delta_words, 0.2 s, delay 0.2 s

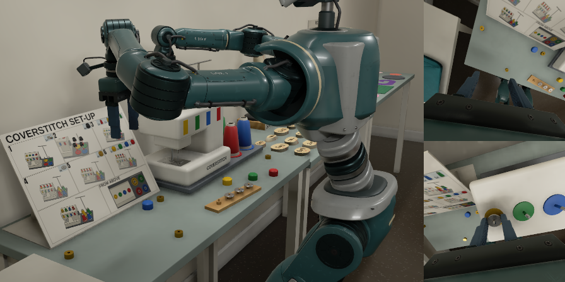R -144 337 1464, -1 100 0, 53 0 85, 29. L -195 296 1052, 1 100 1, 38 -1 92, 64. Base. Camera 599, 0 30 96, 100 0 0

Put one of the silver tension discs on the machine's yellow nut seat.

R down 8 open 15
